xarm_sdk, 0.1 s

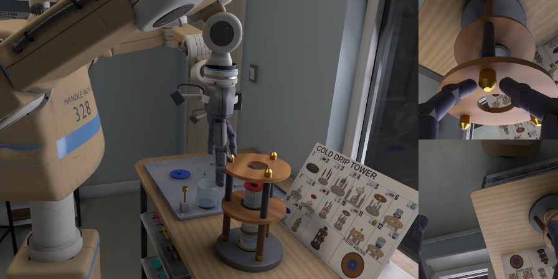R 366 -184 410, 0 0 -100, 0 100 0, 126, tips 0 -74 146, 0 74 147. L 452 140 299, 34 -22 -92, 48 87 -3, 24, tips 0 20 145, 0 -20 146. Base. Camera 274 -857 687, 11 94 -33, 99 -10 5
right.set_servo_cartesian([365.6, -184.4, 410.1, -180.0, -0.1, 180.0])
right.set_gripper_position(850)
right.move_thumb(0.0, -74.4, 146.1)
right.move_index(0.0, 73.7, 146.7)
left.set_servo_cartesian([452.1, 140.1, 298.6, -178.1, 23.7, 151.7])
left.set_gripper_position(159)
left.move_thumb(0.0, 20.1, 145.2)
left.move_index(0.0, -20.1, 145.8)
base.move(0.0, 0.0, 0.0)

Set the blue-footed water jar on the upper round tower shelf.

right.set_servo_cartesian([365.7, -184.3, 410.2, -180.0, -0.1, 180.0])
right.move_index(0.0, 73.6, 146.8)
left.set_servo_cartesian([450.7, 151.5, 321.8, -178.4, 23.6, 154.2])
left.set_gripper_position(267)
left.move_thumb(0.0, 32.2, 146.2)
left.move_index(0.0, -31.6, 146.8)
